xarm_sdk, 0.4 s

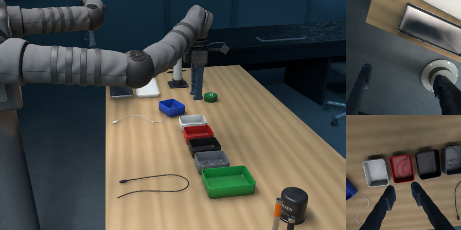R 663 -142 189, 0 0 -100, -22 -98 0, 32. L 441 615 226, 0 0 -100, 0 -100 0, 124. Camera 139 -1207 656, 34 84 -42, 92 -38 -1
right.set_servo_cartesian([663.3, -142.1, 189.2, -179.8, 0.1, -12.8])
right.set_gripper_position(222)
left.set_servo_cartesian([440.9, 614.9, 226.1, 180.0, 0.0, 0.0])
left.set_gripper_position(850)

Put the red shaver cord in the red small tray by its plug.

right.set_servo_cartesian([663.3, -142.2, 198.2, -179.8, 0.1, -12.8])
left.set_servo_cartesian([441.1, 614.7, 226.1, 180.0, 0.0, 0.0])
